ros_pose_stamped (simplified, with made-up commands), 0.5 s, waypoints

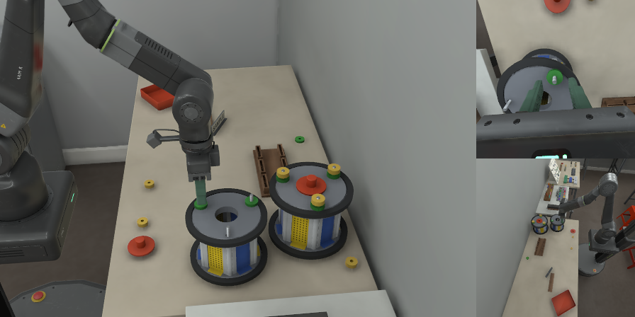R 513 -117 177, 0 0 -100, -5 100 0, 42. Base. Camera 545 -994 903, 5 81 -59, 100 -7 -2
pose: {position: {x: 0.5130, y: -0.1173, z: 0.1771}, orientation: {x: -0.023, y: 1.000, z: 0.000, w: 0.001}}
gripper: {position: 0.0416}
base: {forward: 0.0000, left: 0.0000, turn_left: 0.000}

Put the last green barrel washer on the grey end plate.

pose: {position: {x: 0.5656, y: -0.0425, z: 0.1785}, orientation: {x: -0.046, y: 0.999, z: -0.001, w: 0.016}}
gripper: {position: 0.0456}
base: {forward: 0.0000, left: -0.0001, turn_left: -0.001}
